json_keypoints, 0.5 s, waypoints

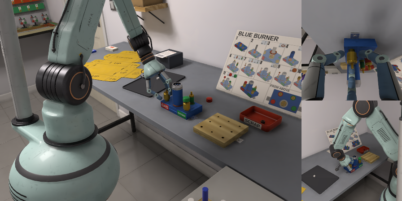R 380 -43 920, -4 -55 -84, 80 -52 30, 41, tips 0 -29 146, 25 15 147, -25 14 146. Base. Camera -367 -664 1404, 64 61 -46, 65 -75 -9
{"arm": {"points": [384.3, 22.5, 1020.7, 355.4, -27.0, 910.8, 404.5, -58.9, 929.5], "thumb": [0.0, -28.9, 146.1], "index": [24.8, 14.6, 146.6], "middle": [-24.5, 14.4, 146.3]}, "base": [0.0, 0.0, 0.000]}

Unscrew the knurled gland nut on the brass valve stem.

{"arm": {"points": [384.0, 20.9, 1020.6, 359.2, -33.6, 913.8, 400.6, -55.4, 926.4], "thumb": [0.0, -22.0, 146.1], "index": [18.3, 9.8, 146.7], "middle": [-18.2, 10.2, 146.4]}, "base": [-0.3, 0.2, 0.000]}
